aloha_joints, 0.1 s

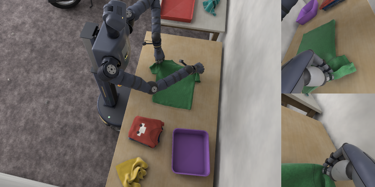R joints 54 -6 -59 50 48 -38 -8, 647 162 848, 15 19 -97, 62 75 24, 0, tips 16 41 125, 20 55 126, 3 49 126, -13 47 122, -27 49 109. L joints 82 69 -125 137 39 -32 27, 314 170 850, -2 3 -100, -48 88 3, 0, tips 16 -42 125, 20 -55 127, 6 -50 127, -13 -47 122, -28 -49 109. Torso joints 718. Base. Camera 469 -887 2382, -13 43 -89, 97 24 -2
[1.437, 1.210, -2.178, 2.390, 0.674, -0.556, 0.463, 0.00, 0.016, -0.042, 0.125, 0.020, -0.055, 0.127, 0.006, -0.050, 0.127, -0.013, -0.047, 0.122, -0.028, -0.049, 0.109, 0.939, -0.101, -1.024, 0.871, 0.835, -0.670, -0.143, 0.00, 0.016, 0.041, 0.125, 0.020, 0.055, 0.126, 0.003, 0.049, 0.126, -0.013, 0.047, 0.122, -0.027, 0.049, 0.109, 0.718, 0.000, 0.000, 0.000]

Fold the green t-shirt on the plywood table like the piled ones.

[1.423, 1.215, -2.187, 2.364, 0.687, -0.554, 0.429, 0.00, 0.020, -0.080, 0.106, 0.020, -0.032, 0.116, 0.005, -0.037, 0.119, -0.013, -0.047, 0.122, -0.028, -0.050, 0.109, 0.981, -0.135, -1.111, 0.782, 0.893, -0.622, -0.130, 0.00, 0.020, 0.078, 0.105, 0.020, 0.033, 0.116, 0.005, 0.037, 0.120, -0.013, 0.047, 0.122, -0.027, 0.049, 0.109, 0.717, 0.000, 0.000, 0.000]
